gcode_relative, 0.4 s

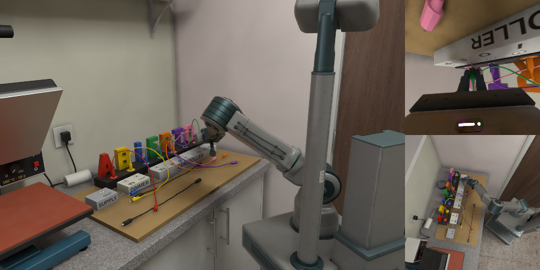R 736 140 84, 87 1 -50, -1 100 0, 13. Base. Camera -652 690 568, 89 -36 -29, -38 -92 -2

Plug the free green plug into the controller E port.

G91 G1 X-0.5 Y-0.3 Z-7.6 A0.2 B0.1 C0.2 S0.4
